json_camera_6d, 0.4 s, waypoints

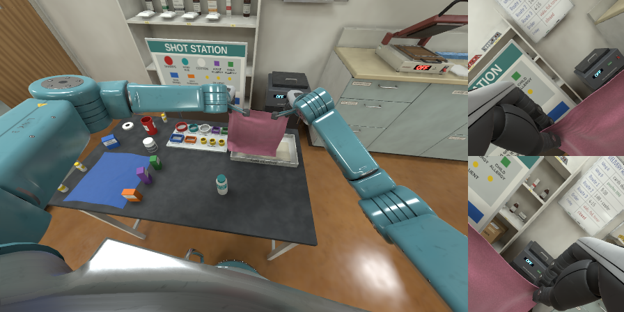R 205 -164 601, 6 29 95, 12 -95 29, 0, tips 14 42 125, 21 51 126, 4 49 125. L -13 -188 619, 5 30 95, -12 95 -29, 0, tips 16 -39 125, 22 -50 126, 4 -46 125. Base. Camera 609, 0 -63 -78
{"right": {"position": [0.205, -0.164, 0.601], "rotation": [-0.991, -0.102, 0.090, 0.123, -0.951, 0.285], "gripper": 0.000, "thumb": [0.014, 0.042, 0.125], "index": [0.021, 0.051, 0.126], "middle": [0.004, 0.049, 0.125]}, "left": {"position": [-0.013, -0.188, 0.619], "rotation": [0.991, 0.102, -0.082, -0.121, 0.949, -0.290], "gripper": 0.000, "thumb": [0.016, -0.039, 0.125], "index": [0.022, -0.050, 0.126], "middle": [0.004, -0.046, 0.125]}, "base": [0.000, 0.000, 0.000]}

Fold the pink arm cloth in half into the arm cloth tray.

{"right": {"position": [0.234, -0.172, 0.627], "rotation": [-0.991, -0.102, 0.088, 0.123, -0.951, 0.283], "gripper": 0.000, "thumb": [0.016, 0.053, 0.121], "index": [0.020, 0.042, 0.123], "middle": [0.005, 0.046, 0.124]}, "left": {"position": [0.017, -0.194, 0.645], "rotation": [0.991, 0.103, -0.082, -0.122, 0.952, -0.282], "gripper": 0.000, "thumb": [0.016, -0.052, 0.121], "index": [0.020, -0.040, 0.122], "middle": [0.004, -0.043, 0.124]}, "base": [0.000, 0.000, 0.000]}
